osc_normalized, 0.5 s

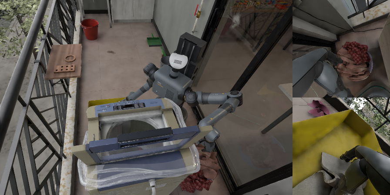R 136 -491 28, 1 0 -100, 79 -62 0, 96, tips 17 -13 122, 29 102 125, 6 107 125, -18 107 121. L 325 450 702, -28 -51 -81, -2 -84 54, 90, tips 17 8 123, 28 -97 126, 6 -101 125, -17 -101 121. Base. Camera 999 416 1770, -52 -36 -77, -65 76 9

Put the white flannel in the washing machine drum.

[0.000, 0.000, 0.000, 0.000, 0.000, 0.000, -0.28, 0.025, 0.181, 0.034, -0.014, -0.103, 0.029, 0.000, -0.100, 0.004, 0.013, -0.099, 0.015, 0.000, 0.000, 0.000, 0.000, 0.000, 0.000, -0.88, 0.000, 0.000, 0.000, 0.000, 0.000, 0.000, 0.000, 0.000, 0.000, 0.000, 0.000, 0.000, 0.000, 0.000, 0.000]
